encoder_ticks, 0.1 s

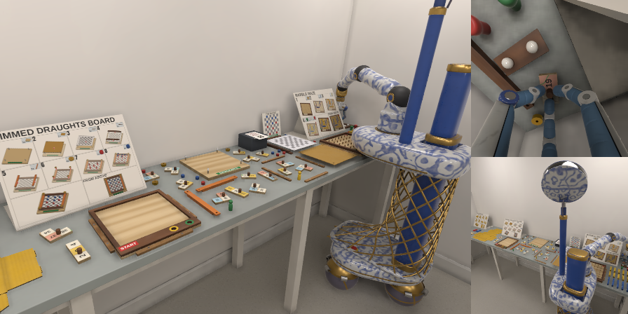R joints 27 70 -21 49 22 64 -74, 573 -366 29, 0 0 -100, 87 49 0, 17, tips 0 -16 146, 14 8 146, -15 8 146. Torso joints 552. Base. Camera -505 1587 542, 69 -63 -36, -66 -75 3
2357,2848,1812,2606,2296,2771,1208,17,0,-16,146,14,8,146,-15,8,146,552,0,0,2048

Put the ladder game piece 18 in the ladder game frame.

2357,2851,1813,2608,2296,2766,1207,10,0,-12,146,10,6,146,-11,6,146,552,0,0,2048
